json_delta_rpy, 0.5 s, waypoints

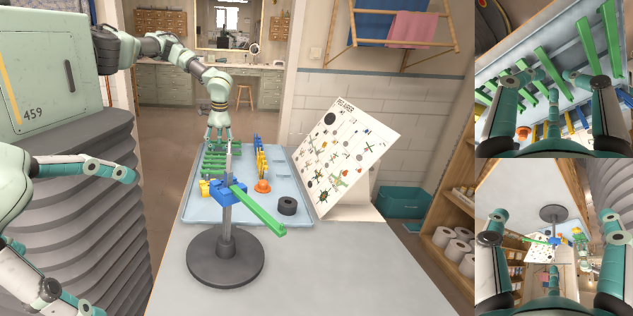R 350 -232 268, 18 55 -82, -70 65 29, 142, tips 0 -82 147, 71 41 146, -71 41 146. L 271 529 67, -3 11 -99, -24 96 12, 33, tips 0 25 146, 21 -12 146, -21 -12 146. Base. Camera 552 -399 471, -19 88 -43, 97 24 5

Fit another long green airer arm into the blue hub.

{"right": {"position": {"x": -0.2, "y": -0.1, "z": 0.1}, "rotation": {"roll": 0.1, "pitch": 0.0, "yaw": 0.0}, "thumb": {"thumb_x": 0.0, "thumb_y": -0.6, "thumb_z": 0.0}, "index": {"index_x": -0.2, "index_y": -0.6, "index_z": -0.1}, "middle": {"middle_x": 0.1, "middle_y": 0.0, "middle_z": 0.1}}, "left": {"position": {"x": 0.5, "y": -2.9, "z": -16.4}, "rotation": {"roll": 0.1, "pitch": -0.2, "yaw": -0.1}, "thumb": {"thumb_x": 0.0, "thumb_y": -0.4, "thumb_z": -0.1}, "index": {"index_x": -0.9, "index_y": 0.5, "index_z": -0.4}, "middle": {"middle_x": 0.9, "middle_y": 0.4, "middle_z": -0.4}}, "base": {"forward": 0.0, "left": 0.1, "turn_left": 0.0}}
